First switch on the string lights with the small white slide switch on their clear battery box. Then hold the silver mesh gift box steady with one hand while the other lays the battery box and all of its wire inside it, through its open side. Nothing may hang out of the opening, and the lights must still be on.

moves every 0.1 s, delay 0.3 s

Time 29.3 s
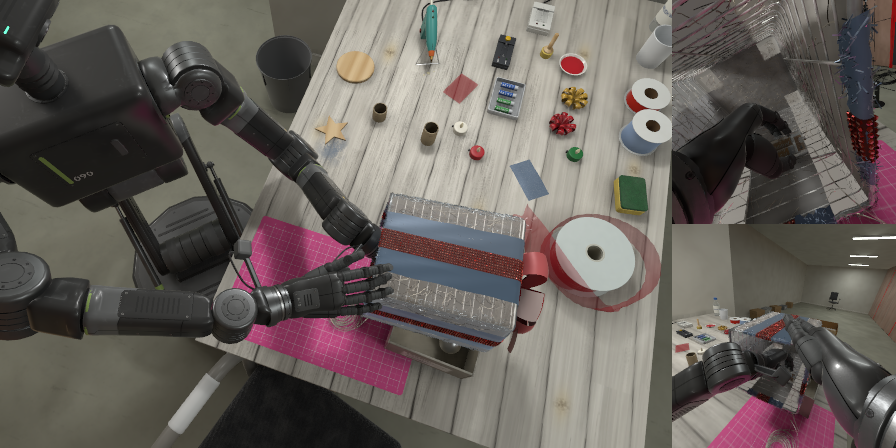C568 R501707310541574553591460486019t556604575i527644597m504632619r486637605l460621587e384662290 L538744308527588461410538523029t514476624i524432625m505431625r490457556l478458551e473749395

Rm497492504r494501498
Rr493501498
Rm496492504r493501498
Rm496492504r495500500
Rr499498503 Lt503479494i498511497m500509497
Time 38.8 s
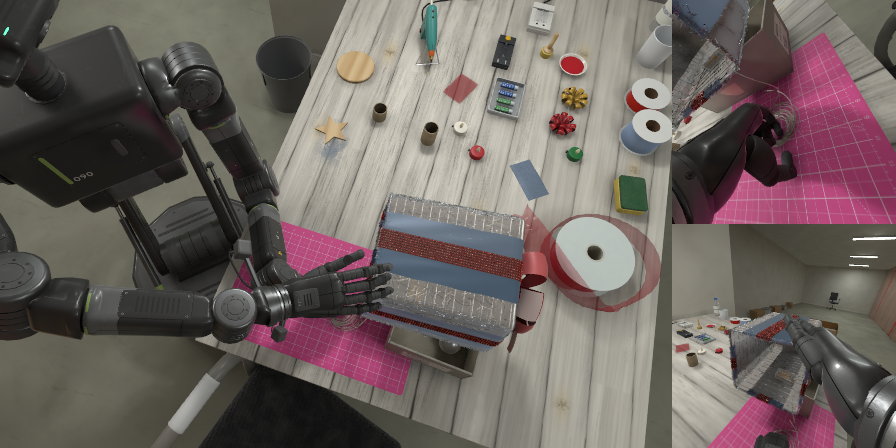C568 R501706310541574553590460486019t556604575i527644597m502631618r483637604l460621587e384662290 L492779306500600500400500508015t517474607i517432608m506456574r490460566l478461560e450757380

Rr502496503 Li501505500
Rr501497503 Li501505500
Rr499498502 Lt500498500i500505500
Rr497499501 Lt500497500i500505500
Rr496499500 Lt500496500i500505500
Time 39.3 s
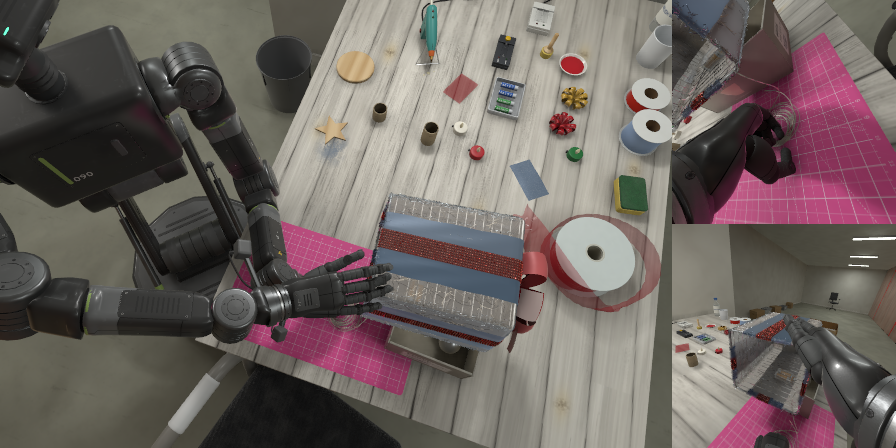C568 R501706310541574553590460486019t556604575i527644597m502631618r485636606l460621587e384662290 L492779306500600500400500508007t517469607i518438608m506456574r490460566l478461560e450757380

Rr495500500 Lt500496500i500505500
Rr495500499 Li501505500
Lt500497499i501505499
Rr498500499 Lt500497499i501505498
Rr501499501 Lt500496499
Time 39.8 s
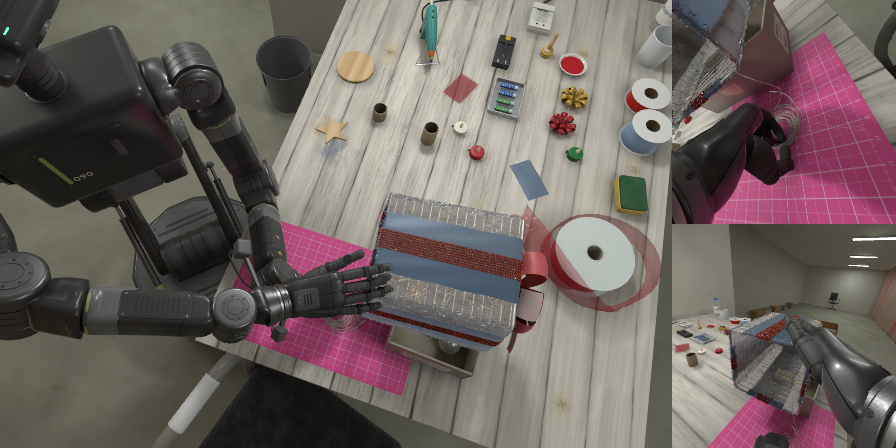C568 R501706310541574553590460486019t556604575i527644597m502631618r483636606l460621587e384662290 L492779306500600500400500508000t517465607i519446608m506456574r490460566l478461560e450757380

Rr503499502 Lt500495500i500504499
Rr505498503 Lt500498500i500501500
Rr505497503 Lt501497498i501503498m500500499r500500499l500500499
Rr503497503 Lt501495496i501506496m500500497r500500497l501500497
Rr500498501 Lt501495497
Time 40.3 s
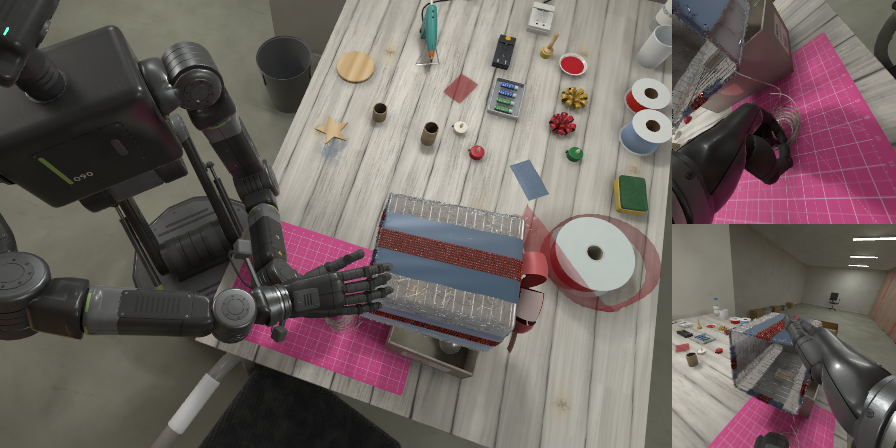C568 R501706310541574553590460486019t556604575i527644597m502631618r484637606l460621587e384662290 L492779306500600500400500508000t517462608i519449609m506456574r490460566l478461560e450757380

Rr496501499 Li501505497m500500497r500500497l501500497
Rr493502497 Lm500500497r500500497
Lm500500497r500500497l500500498
Rr494502497 Lm500500497r500500497l500500498
Rr497500499 Lm500500497r500500497l500500498
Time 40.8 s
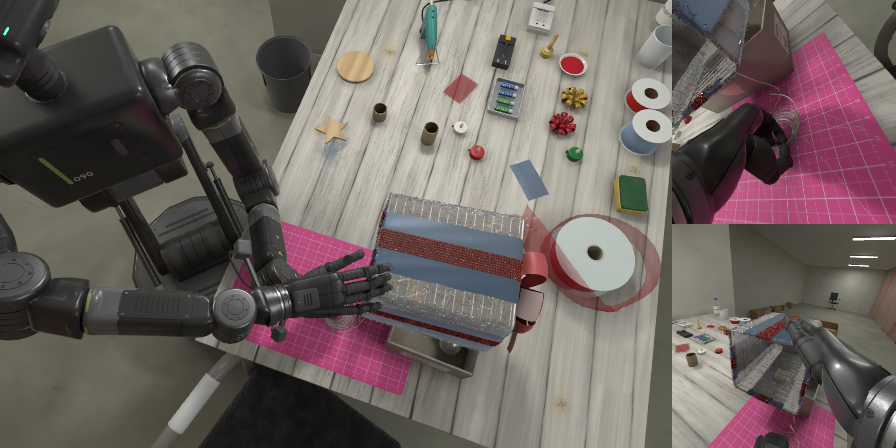C568 R501706310541574553590460486019t556604575i527644597m502631618r486635607l460621587e384662290 L492779306500600500400500508000t517462607i519450608m507456571r490460563l479461557e450757380

Rr500499502 L499498500m500500497r500499498l500499498
Rr505498503 L499494500
Rr507498503 L499491500m500499498r499499499l500499499
Rr507496504 L499489500r499499499l500499499
L499488501500500499500
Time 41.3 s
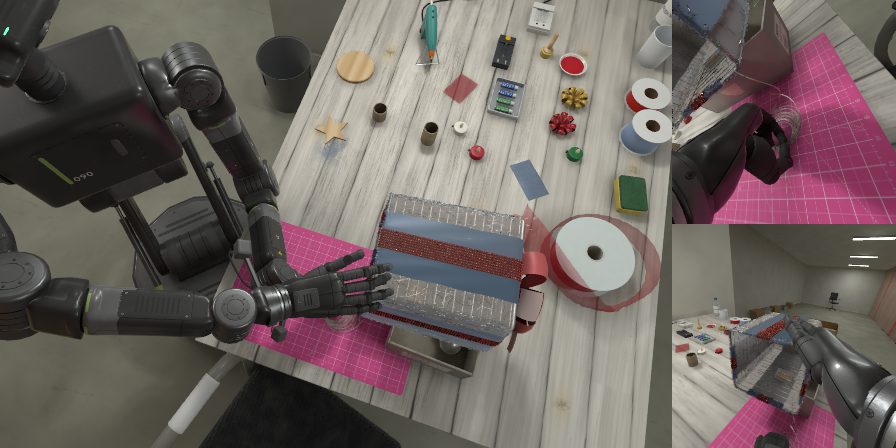C568 R501706310541574553590460486019t556604575i527644597m502631618r480638604l460621587e384662290 L492779306500600500400500508000t517462607i519450608m507456566r490460559l479460554e450757380

Rr499499500 L500485503499500497500r500499499
Rr494502497 L501481505498501493500
Rr493502497 L501475509496502488500e507501515
Rr493503497 L502470513495502484500e509501521
Rr495501499 L503467514494502483500e509500522
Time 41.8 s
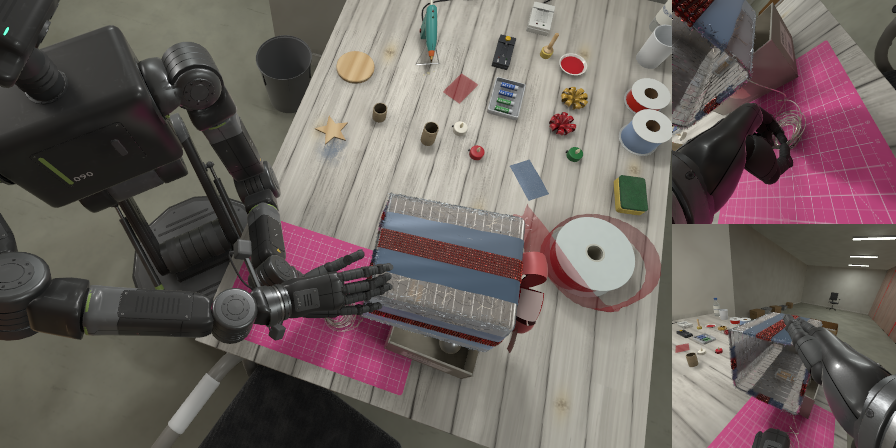C568 R501706310541574553590460486019t556604575i527644597m502631618r488635607l460621587e384662290 L492773306501600499400501508000t518462607i519450608m507455564r490458558l478459552e451756379

Rr498499502 L504467514494503483500e510500521
Rr503498503 L505466514495503483500e511499521
Rr507497504 L506466515495502483500e512498521
Rr507494505 L507465514494502483500e513496521
Rr507498502 L507465514494503483500e515495521
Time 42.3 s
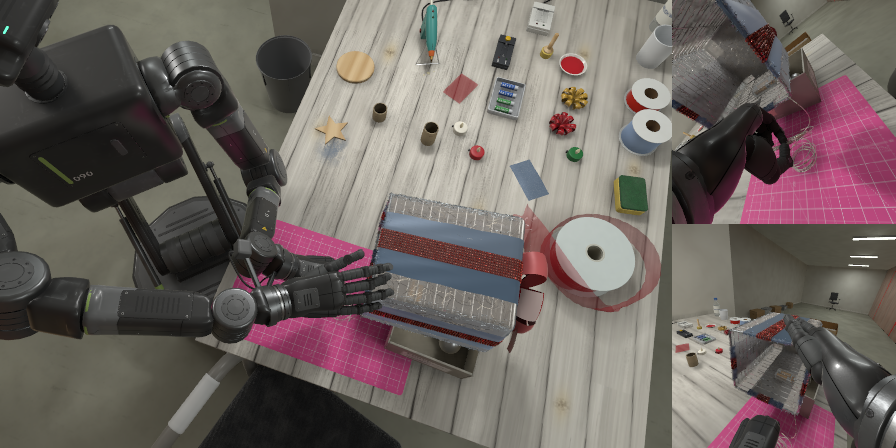C568 R501706310541574553590460486019t556604575i527644597m502631618r479638604l460621587e385662290 L495758312527596489405528510000t518462607i519450608m507455564r490458557l478459552e455757389

Rr503502497 L507465514494503483500e516494521
Rr499503497 L508465514495502483500e516493521
Rr496503497 L510465514495502484500e516491521
Rr496499501 L509469512495502486500e515491519
L504483507497501492500
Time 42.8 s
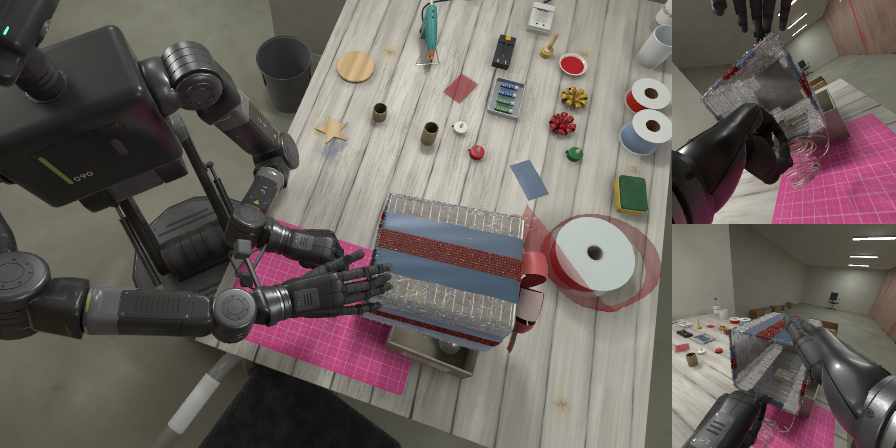C568 R501706310541574553590460486019t556604575i527644597m502631618r489636607l460621587e384662290 L500739319554581478418557510000t518462607i519450608m507455564r490458557l478459552e462755400

L500494502
hold
Rr499499501 L500499499
Rr499499500
Rr498500500
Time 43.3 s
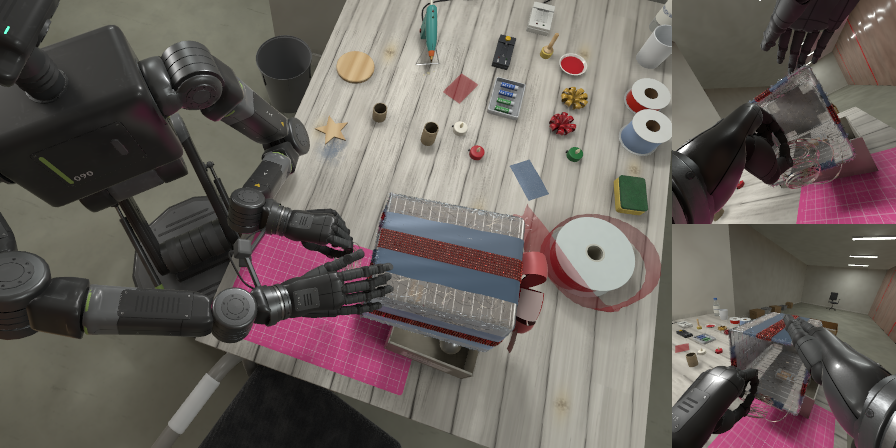C568 R501706310541574553590460486019t556604575i527644597m502631618r484637606l460621587e384662290 L504727323567568471431572508000t518462607i519450608m507455564r490458557l478459552e468751407

Rr498500500
Rr498499501
Rr499499501
Rr500499501
Rr501499501
